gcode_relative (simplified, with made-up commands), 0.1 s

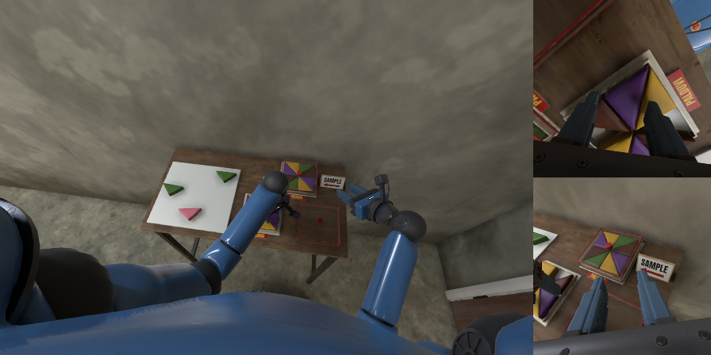R 491 -199 194, 69 44 -58, 54 -84 0, 38. L 445 29 48, 0 0 -100, -68 73 0, 56. Base. Camera 99 9 855, 53 7 -85, 13 -99 0

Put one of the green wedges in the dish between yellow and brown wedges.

T2 G91 G1 X5.8 Y8.8 Z3.2 A0.0 B0.0 C-5.3 S56.3
